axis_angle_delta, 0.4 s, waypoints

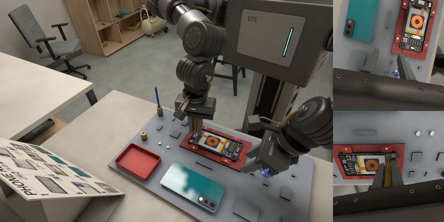R 526 14 91, 0 0 -100, 47 -88 0, 14. L 526 197 101, 13 -45 -88, -96 -27 0, 42. Camera 849 308 552, -45 -61 -65, -74 66 -10

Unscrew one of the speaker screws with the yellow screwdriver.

right position: 0.0 0.1 -0.7; rotation: 0.00 0.00 1.00 6.7; gripper: 0.0
left position: 0.0 0.0 0.0
